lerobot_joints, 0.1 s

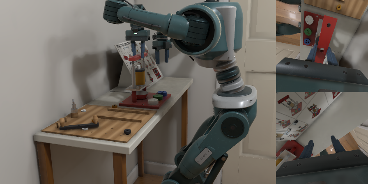R joints 104 85 -106 122 -90 87 -114, 349 -370 152, 0 0 -100, -48 -88 0, 59. L joints 104 4 -92 93 -76 88 -1, 379 -70 229, 0 0 -100, 100 0 0, 32. Torso joints 354. Base. Camera -170 1353 455, 35 -90 -26, -93 -36 -3
{"right_j1.pos": 103.6, "right_j2.pos": 84.8, "right_j3.pos": -106.1, "right_j4.pos": 122.3, "right_j5.pos": -90.5, "right_j6.pos": 87.0, "right_j7.pos": -113.9, "right_grip.pos": 54, "left_j1.pos": 103.9, "left_j2.pos": 4.0, "left_j3.pos": -92.3, "left_j4.pos": 93.2, "left_j5.pos": -76.4, "left_j6.pos": 87.8, "left_j7.pos": -1.2, "left_grip.pos": 29, "t1.pos": 354.1, "forward.pos": 0.0, "left.pos": 0.0, "turn_left.pos": 0.0}

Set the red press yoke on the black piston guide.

{"right_j1.pos": 103.6, "right_j2.pos": 84.8, "right_j3.pos": -106.1, "right_j4.pos": 122.4, "right_j5.pos": -90.5, "right_j6.pos": 87.0, "right_j7.pos": -113.9, "right_grip.pos": 54, "left_j1.pos": 104.0, "left_j2.pos": 4.4, "left_j3.pos": -92.5, "left_j4.pos": 94.6, "left_j5.pos": -77.4, "left_j6.pos": 86.9, "left_j7.pos": -0.2, "left_grip.pos": 0, "t1.pos": 354.2, "forward.pos": 0.0, "left.pos": 0.1, "turn_left.pos": 0.0}
